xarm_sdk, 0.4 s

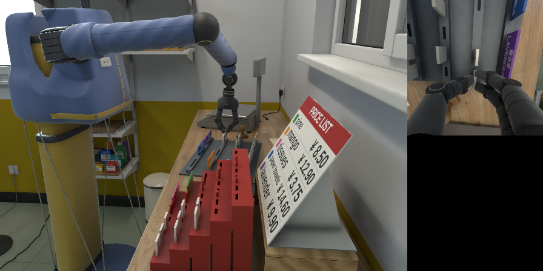R 645 257 84, -6 1 -100, -100 -1 6, 0, tips 0 -13 176, 15 9 178, -15 8 178. Base. Camera 950 -1421 586, -23 92 -30, 97 24 -1
arm.set_servo_cartesian([645.2, 256.7, 84.3, 176.4, 0.4, -89.3])
arm.set_gripper_position(0)
arm.move_thumb(0.0, -12.6, 175.7)
arm.move_index(15.2, 9.3, 177.6)
arm.move_middle(-15.2, 8.3, 177.9)
base.move(0.0, 0.0, 0.0)

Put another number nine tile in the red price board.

arm.set_servo_cartesian([647.3, 237.2, 139.9, 176.2, 0.1, -92.9])
arm.move_thumb(0.0, 4.4, 167.2)
arm.move_index(15.2, -4.1, 171.2)
arm.move_middle(-15.2, -6.5, 171.3)
base.move(0.0, 0.1, 0.0)
